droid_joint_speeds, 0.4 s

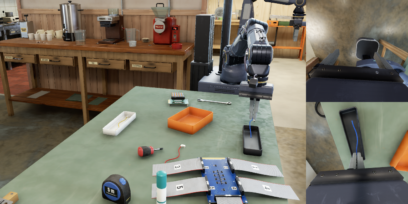R joints 63 44 -30 38 18 81 9, 212 -789 92, 0 0 -100, -100 0 0, 1. L joints -8 2 1 101 -20 81 13, 371 246 256, 0 0 -100, 0 -100 0, 110. Torso joints 508. Base. Camera 250 -1838 496, -36 87 -33, 92 38 0

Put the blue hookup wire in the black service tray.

[0.13, 0.19, 0.07, -0.43, 0.01, 0.21, -0.23, 1.00, 0.00, 0.00, 0.00, 0.00, 0.00, 0.00, 0.00, 0.00, 0.000, 0.000, 0.000, 0.000]
